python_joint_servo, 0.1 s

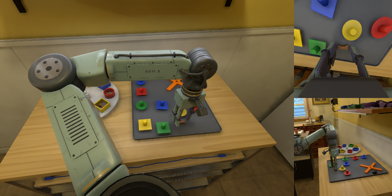R joints -35 107 77 128 -111 -90 -104, 531 -191 912, 0 0 -100, 18 -98 0, 43. Torso joints 616. Base. Head -7 45. Camera 236 -10 1348, 70 -9 -71, -13 -99 0
arm.servo_j([-0.616, 1.864, 1.340, 2.229, -1.940, -1.568, -1.824])
arm.gripper.move(0.043)
torso.move(0.616)
base.move(0.000, 0.000, 0.000)
head.move(-0.126, 0.793)

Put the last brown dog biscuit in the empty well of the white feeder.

arm.servo_j([-0.614, 1.851, 1.365, 2.241, -1.913, -1.553, -1.830])
